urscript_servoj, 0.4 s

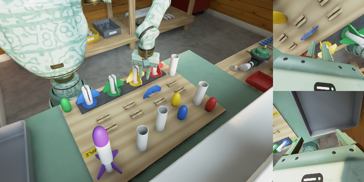R joints 115 51 -101 106 -114 108 -161, 478 -254 249, 0 0 -100, 0 -100 0, 110. L joints 108 74 -116 120 111 -89 32, 396 355 123, -1 0 -100, -64 -77 1, 21. Torso joints 307. Base. Camera 910 68 620, -63 30 -71, 43 90 1
servoj([1.9984, 0.8966, -1.7711, 1.8475, -1.9961, 1.8765, -2.8106]) # right
rq_move(0) # right
servoj([1.8870, 1.2907, -2.0230, 2.0903, 1.9300, -1.5501, 0.5599]) # left
rq_move(206) # left
set_torso([0.307])
set_base([0.000, 0.000, 0.0000])

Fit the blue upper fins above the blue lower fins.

servoj([1.7817, 1.2176, -1.9664, 1.9655, 1.8939, -1.4907, -0.0184]) # left
set_base([0.000, 0.000, -0.0001])
